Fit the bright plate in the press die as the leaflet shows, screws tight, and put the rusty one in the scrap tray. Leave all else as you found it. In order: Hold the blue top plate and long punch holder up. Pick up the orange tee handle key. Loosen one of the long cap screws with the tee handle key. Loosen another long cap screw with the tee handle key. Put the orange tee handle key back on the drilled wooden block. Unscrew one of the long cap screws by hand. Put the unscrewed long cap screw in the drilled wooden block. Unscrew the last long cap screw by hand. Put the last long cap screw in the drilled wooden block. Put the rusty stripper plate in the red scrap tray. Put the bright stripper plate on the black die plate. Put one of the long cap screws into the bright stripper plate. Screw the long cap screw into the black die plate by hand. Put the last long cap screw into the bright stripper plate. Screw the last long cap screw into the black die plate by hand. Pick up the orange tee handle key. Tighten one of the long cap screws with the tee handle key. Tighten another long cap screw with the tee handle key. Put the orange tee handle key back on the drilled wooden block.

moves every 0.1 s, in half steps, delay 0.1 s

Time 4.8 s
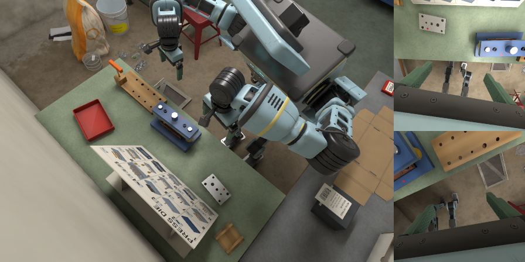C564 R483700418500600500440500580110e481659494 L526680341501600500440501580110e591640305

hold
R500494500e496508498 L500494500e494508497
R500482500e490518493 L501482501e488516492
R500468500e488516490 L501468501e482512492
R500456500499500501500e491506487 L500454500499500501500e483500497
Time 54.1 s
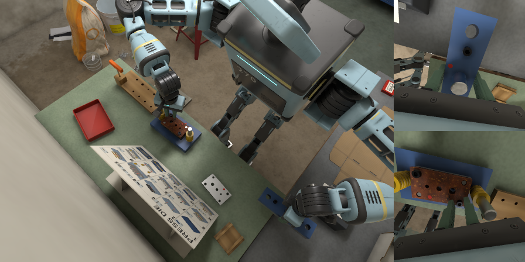C564 R484724376500600500410500544020e448651443 L589721279500600500436500423056e665654285

R500500503500612500500
R499498501499612501500
R500500503499612501500e501506499
R500500503500612500500
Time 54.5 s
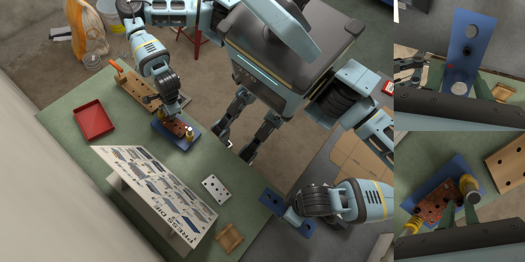C564 R484724376500600500475500597020e448652443 L589721279500600500436500423056e665654285

R500500503500612500500
R500500503500612500500e500502500
R500498503500612500500
R500498503500612500500
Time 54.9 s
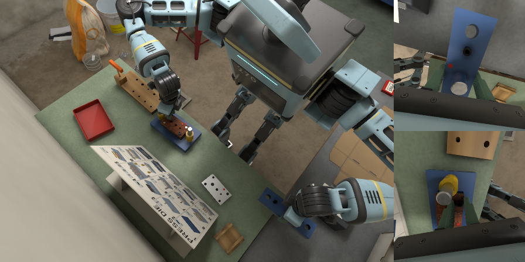C564 R484724376500600500547500588020e448653443 L589721279500600500436500423056e665654285

R500500503499612501500e501502499
R500500503500612503500
R500500503501612501500
R500500503500612500500
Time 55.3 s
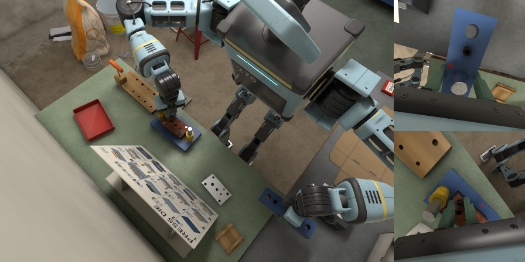C564 R484724376500600500598500522020e448654443 L589721279500600500436500423056e665654285

R500500503499612501500e500502503
R500500503499612501500
R501500501500610500500
R500500503500612500500e500504500
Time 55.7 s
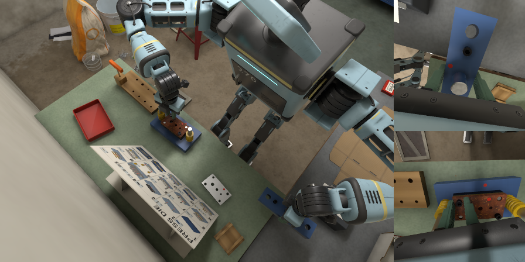C564 R484724376500600500574500433020e448656444 L589721279500600500436500423056e665654285

R500498503500612500500
R500498503500612500500
R500500503501614501500e499502501
R500500503501606501489
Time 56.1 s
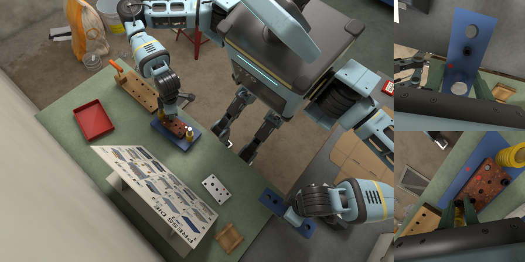C564 R484724376500600500497500400020e448657444 L589721279500600500436500423056e665654285

R501500501500534500500
R501500501499444499500
R501500501499398499500e500494500
R501500501499388499497
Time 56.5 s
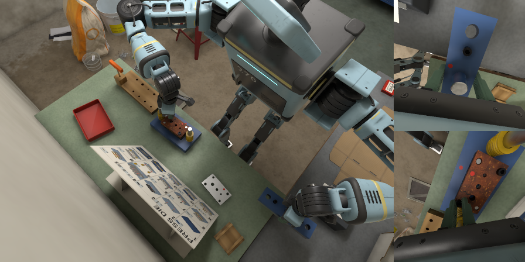C564 R484724376500600500506500400012e448657444 L589721279500600500436500423056e665654285

R501500501500388500497
R500500503499388499497e500494500
R500500503499388499505
R500500503499388499500e500490500
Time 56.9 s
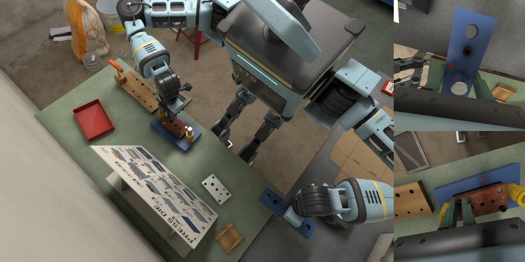C564 R484724376500600500585500448012e448655444 L589721279500600500436500423056e665653285

R500500503499388499500
R500500503500386500500
R500500503500388500500e500494497
R500500503499388499500
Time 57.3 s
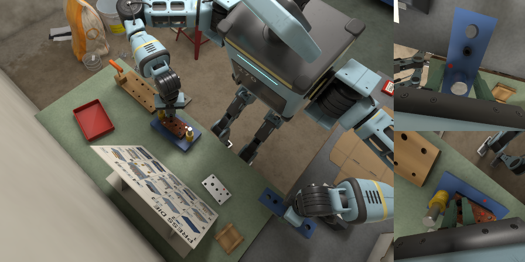C564 R484724376500600500595500531012e448654443 L589721279500600500436500423056e665653285

R500500503499388499500
R500500503499388499500e502494496
R500500503500388500500
R500502503500388500500
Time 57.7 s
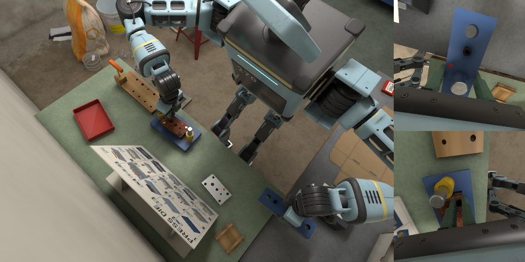C564 R484724376500600500540500592012e448653443 L589721279500600500436500423056e665654285

R500502503500386500500e500492497
R499502501499388499500
R499502501501388499500
R499502501500388500500e500494497
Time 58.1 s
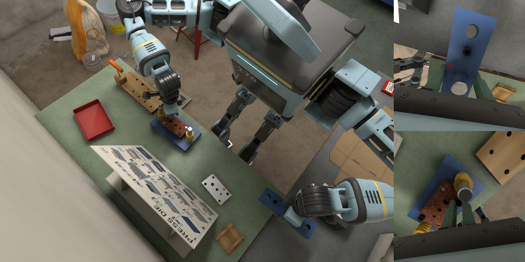C564 R484724376500600500466500594012e448652443 L589721279500600500436500423056e665654285

R499502501499388499500
R499502501499388499500
R500502500500388500500e499496499
R500502500500388500500
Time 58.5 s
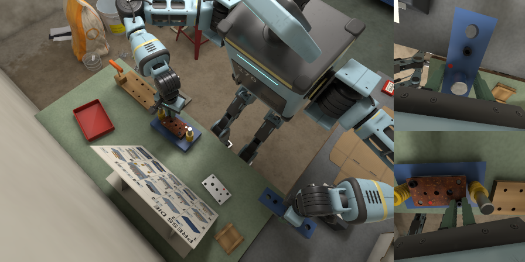C564 R484724376500600500403500526012e448651443 L589721279500600500436500423056e665654285

R500502500499388499500e500492497
R500502500499418499500
R500502500500464500500
hold
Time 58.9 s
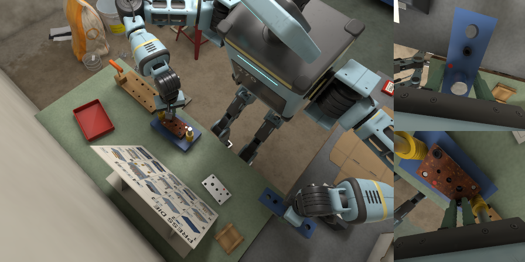C564 R484724376500600501405500469012e448650442 L589721279500600500436500423056e665654285

hold
R500500503500500500500
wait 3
R501500501497548500510
R501502501499596501508
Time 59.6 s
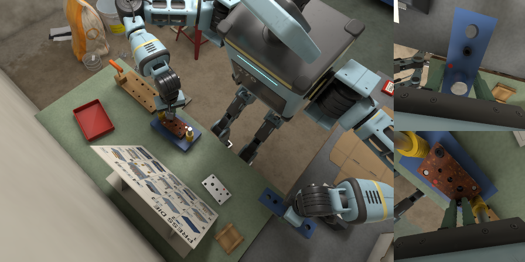C564 R484724376500600501404500472012e448650442 L589721279500600500436500423056e665654285

R500502503500612500500e500504500
R500500503500612500500
R499498501499612501500
R500500503499612501500e500504503
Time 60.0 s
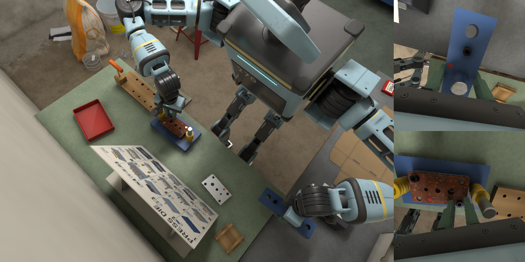C564 R484724376500600500410500544020e448651443 L589721279500600500436500423056e665654285

R500500503500612500500
R500500503500612500500
R500500503500614500500e500502500
R500500503500612500500
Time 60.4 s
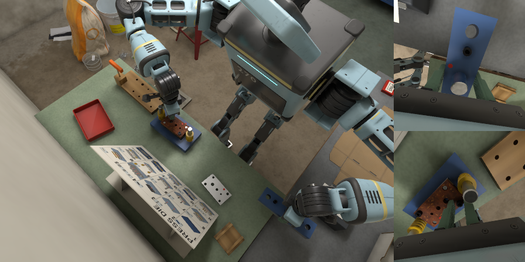C564 R484724376500600500484500599020e448652443 L589721279500600500436500423056e665654285

R500498503500612500500
R500500503500612500500e500504503
R500500503499612501500
R500500503500612503500
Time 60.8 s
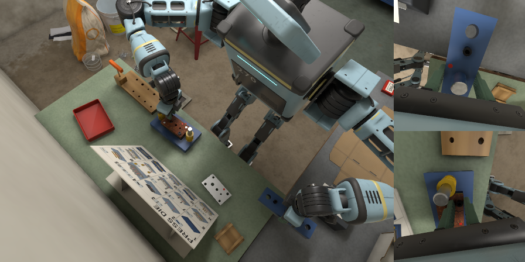C564 R484724376501600500556500583020e448653443 L589721279500600500436500423056e665654285

R500500503501612501500e499504501
R500500503500612500500
R500498503500612500500e501504499
R500500503499612501500
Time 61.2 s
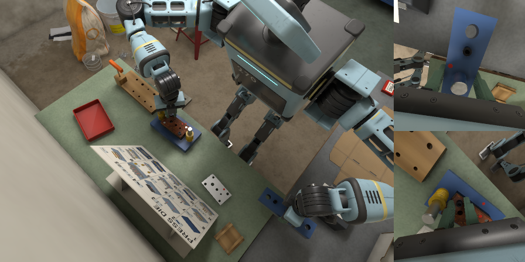C564 R484724376500600500599500512020e448654444 L589721279500600500436500423056e665654285

R500500503499612501500e501504499
R500500503500612500500
R500498503500614500500
R500500503500612500500e500502500
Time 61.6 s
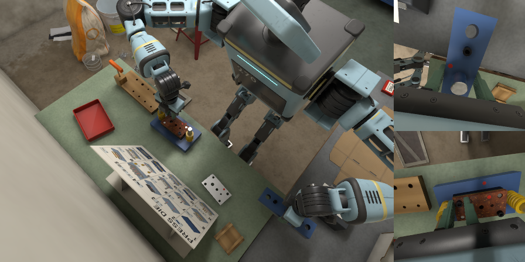C564 R484724376500600500567500425020e448656444 L589721279500600500436500423056e665654285

R500500503501612501500
R500498503501612501500
R500500503499606501488
R500500503499534501500e500498500
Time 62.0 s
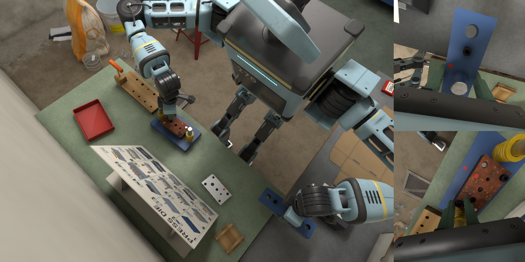C564 R484724376500600500488500401019e448658444 L589721279500600500436500423056e665654285

R501500501500446500500
R501500501501400499500
R500500503500388497500e500492500
R500500503499386499500
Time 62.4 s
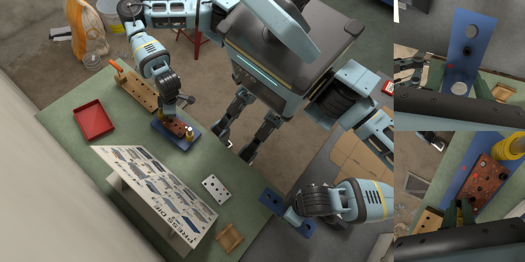C564 R484724376500600500516500401012e448657444 L589721279500600500436500423056e665654285

R500500503499386499500
R500500503500386500500e500492497
R500500503499388499500
R500500503499388499500
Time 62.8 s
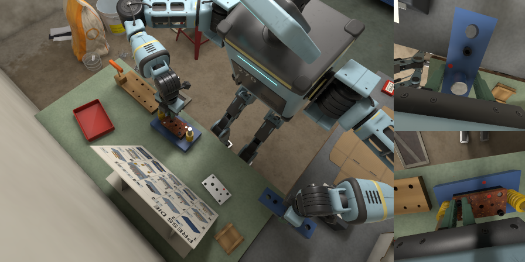C564 R484724376500600500586500448012e448655444 L589721279500600500436500423056e665654285

R500500503499388499500e502492496
R500500503500388500500
R500500503500388500500
R500500503499388499500
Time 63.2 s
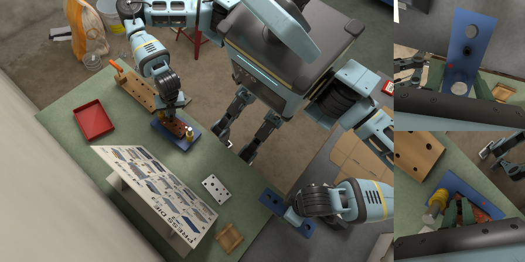C564 R484724376500600500591500541012e448654443 L589721279500600500436500423056e665654285

R500500503499388499500e500490500
R500500503500388500500
R500500503500388500500
R500500503500388497500
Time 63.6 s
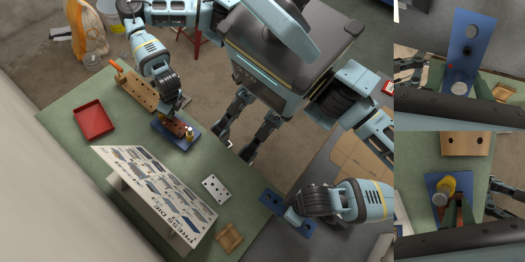C564 R484724376500600500529500596012e448652443 L589721279500600500436500423056e665654285

R500500503500388497500e502492496
R500502503500388500500
R500502503499386501500
R500502503499388499500e502492496
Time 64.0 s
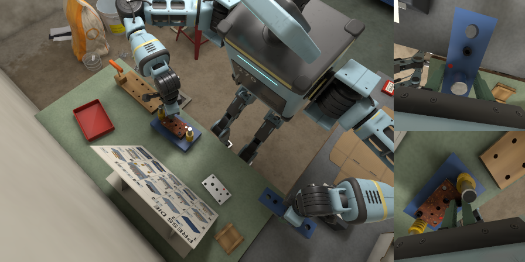C564 R484724376500600500446500584012e448652443 L589721279500600500436500423056e665654285

R500502503499388499500
R501502501500386500500
R501502501500388500500
R501502501500390500500e500496497
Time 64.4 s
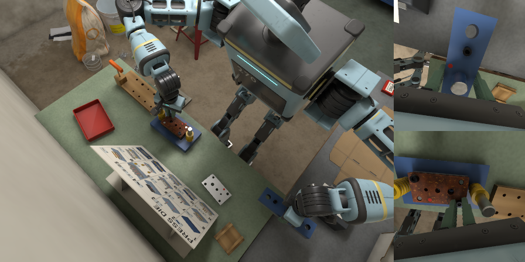C564 R484724376500600500401500515012e448650443 L589721279500600500436500423056e665654285

R501502501499418499500
R501502501499462499500
hold
R501502501500500500500
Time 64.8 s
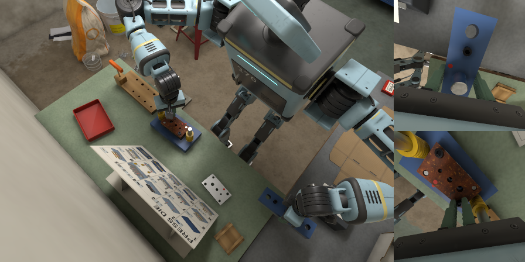C564 R484724376500600500405500467012e448650443 L589721279500600500436500423056e665654285

hold
R500500503500500500500
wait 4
R501500501500548500510
R501502501500596500508
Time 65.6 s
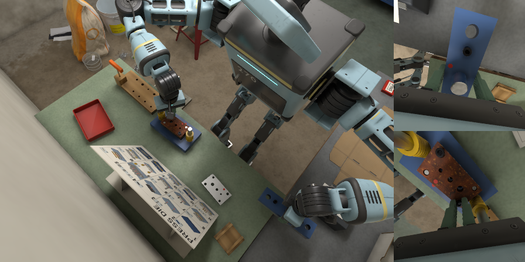C564 R484724376500600500404500472012e448650443 L589721279500600500436500423056e665654285

R501502501500612500500e500504500
R500500503500614500500
R500498503499612501500
R500500503499612501500e500502500
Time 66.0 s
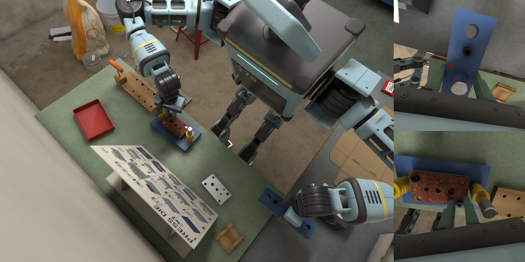C564 R484724376500600500415500553020e448652443 L589721279500600500436500423056e665653285

R500500503500612500500
R500500503500612500500
R500498503500614500500
R500500503500614500500e501504499
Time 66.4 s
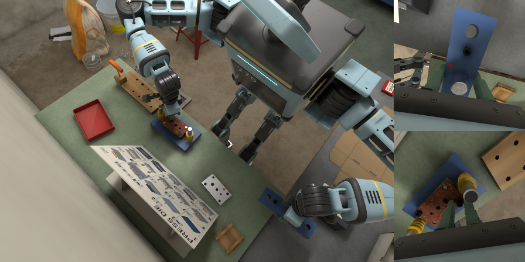C564 R484724376500600500473500596020e448652443 L589721279500600500436500423056e665654285

R500500503500610500500
R500500503499612501500
R498500504500612503500e500502500
R500498503501612501500
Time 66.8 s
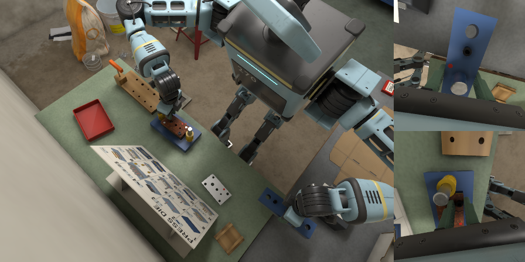C564 R484724376500600500564500577020e448654444 L589721279500600500436500423056e665653285

R500498500500612500500
R500500503499612501500e500504503
R498500504499612501500
R500500503500612500500
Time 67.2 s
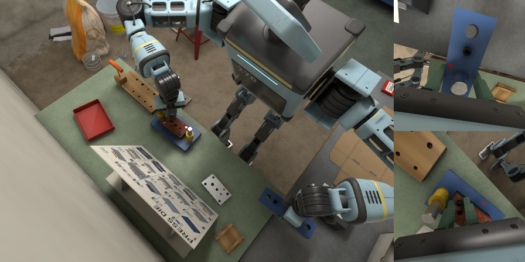C564 R484724376500600500600500502020e448655444 L589721279500600500436500423056e665653285

R500500503500612500500e500506500
R500500503500612500500
R500500503500612500500e500502500
R500500503501614501500
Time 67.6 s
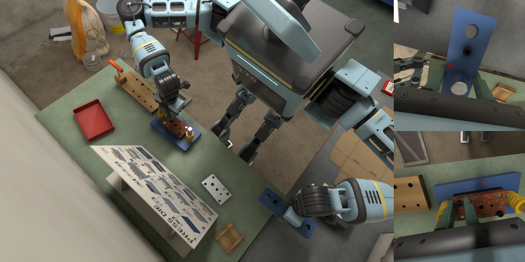C564 R484724376500600500575500434020e448656444 L589721279500600500436500423056e665654285

R501498501501614501500
R501498501499612501500e501504499
R500500503499606501489
R498500504500536500500
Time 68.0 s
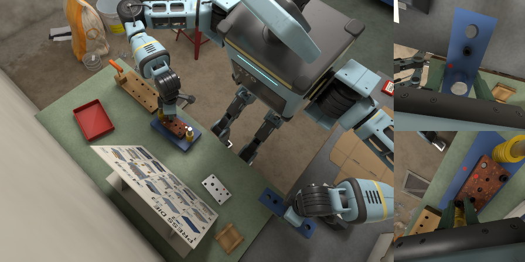C564 R484724376500600500499500400020e448657444 L589721279500600500436500423056e665654285

R500500503500446500500
R500500503500398500500e500490497
R500500503500390500500
R500500503500388500496
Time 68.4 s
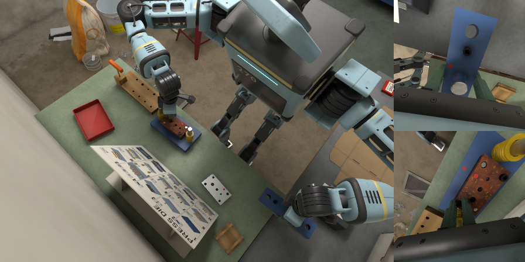C564 R484724376500600500518500402012e448657444 L589721279500600500436500423056e665653285

R499500501499388499500e500490497
R499500501499388499500
R499500501500388500500
R499500501500386500500
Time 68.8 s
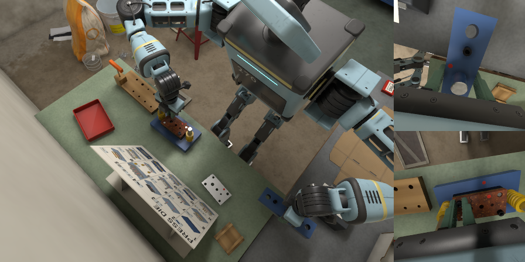C564 R484724376500600500591500458012e448655444 L589721279500600500436500423056e665654285

R501500501499388499500e500492500
R501500501499388499500
R501500501499386499500
R501500501499388499500e502494496
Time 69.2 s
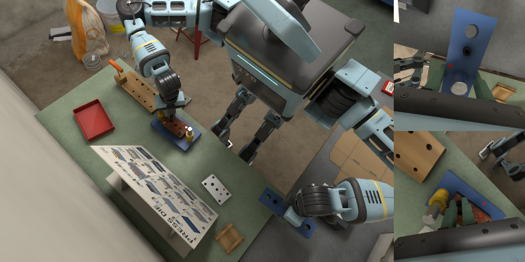C564 R484724376500600500591500541012e448654444 L589721279500600500436500423056e665654285

R501500501499388499500
R501500501500388497500
R501502501501388499500e499494499
R501502501500388500500
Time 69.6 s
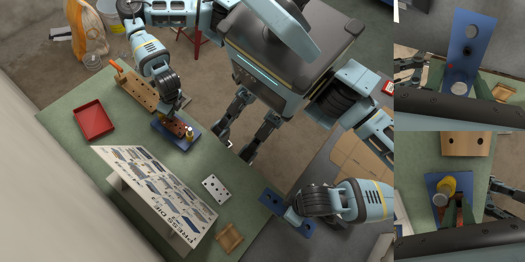C564 R484724376500600500528500596012e448653443 L589721279500600500436500423056e665654285

R501502501499388499500
R501502501499388499500e502496496
R501502501499388499500
R501502501500386500500
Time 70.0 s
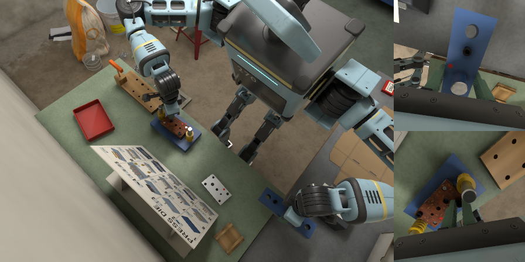C564 R484724376500600500447500585012e448652443 L589721279500600500436500423056e665654285

R501502501501388499500e499494499
R501502501500388497500
R500502503499386499500e500490500
R500502503499388499500
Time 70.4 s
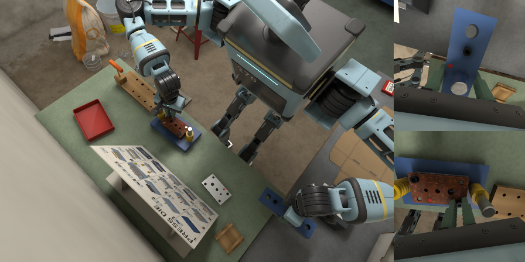C564 R484724376500600500401500515012e448650443 L589721279500600500436500423056e665654285

R500502503500418500500
R500502503500464500500
hold
hold
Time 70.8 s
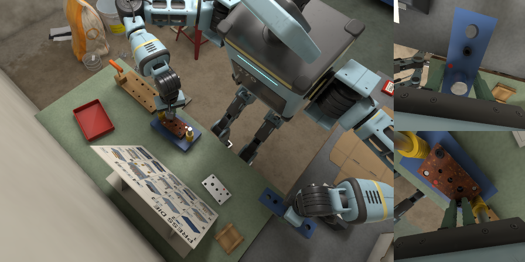C564 R484724376500600500406500467012e448650442 L589721279500600500436500423056e665654285

R500500503
R500498503
hold
R500498503
R500498503
hold
R500498503500502500500
R500492503500514500500
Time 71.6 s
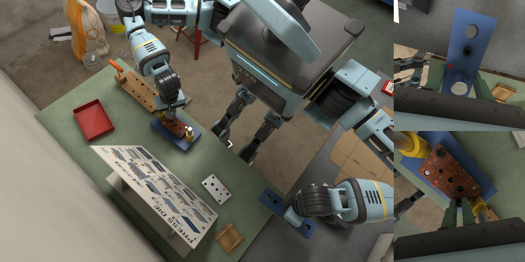C564 R484723376500600500406500467012e448650442 L589721279500600500436500423056e665654285

R500484503500532500500
R500470503500558500500
R500456503499582501500e503474506
R500446503499594501500
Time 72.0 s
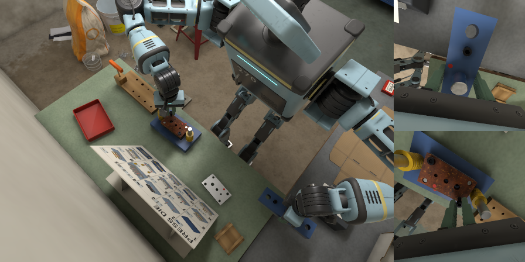C564 R484718376500600500400500500012e448649443 L589721279500600500436500423056e665654285

R498436504500602500500
R490434510501604499500
R480436516500602500500e506464527
R466444526500602500500
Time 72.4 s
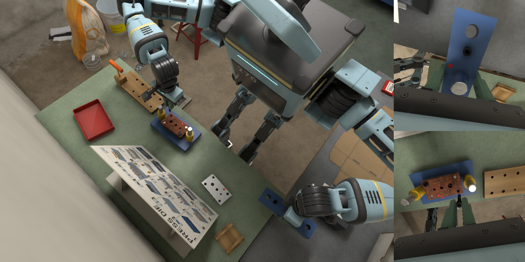C564 R481703377500600500435500576012e449640448 L589721279500600500436500423056e665654285

R456458532500602500500
R446482539500602500500
R442500540500602500500e508506558
R445520540501602501500e507512551
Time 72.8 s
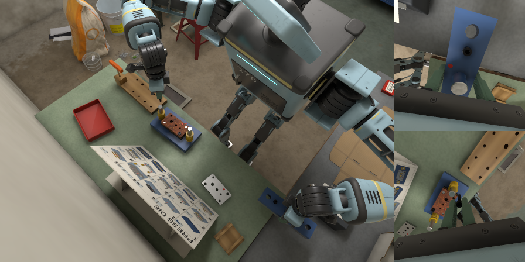C564 R470698385501600500508500600012e451640461 L589721279500600500436500423056e665654285

R449536536501600501500e506518541
R458550531501600501500e504522534
R469556523500600500500e503522524
R481554515499598501500e501520513
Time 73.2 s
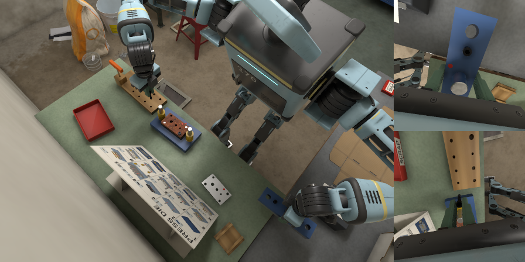C564 R461708391501600500575499566012e452644468 L589721279500600500436500423056e665654285

R490546510500590503500e500512506
R495534507501568501500
R498518504500542500500
R500512503500522500500
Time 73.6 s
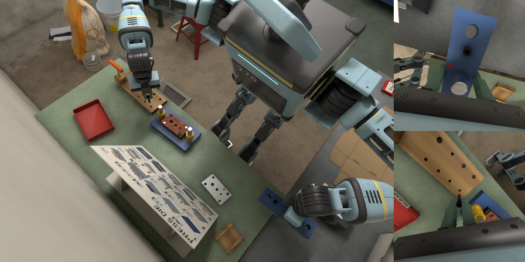C564 R459716392500600500598500519012e451647468 L589721279500600500436500423056e665653285

R501502501
hold
hold
R501512504
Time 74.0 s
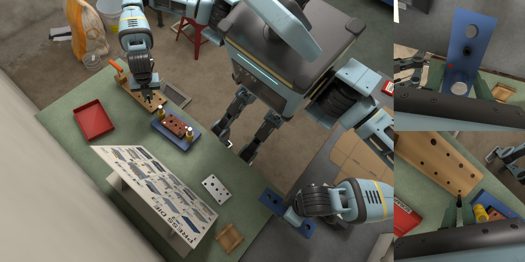C564 R459716392500600500599500516012e451647468 L589721279500600500436500423056e665653285

R501524504
R501530504
R501530504
R500524503
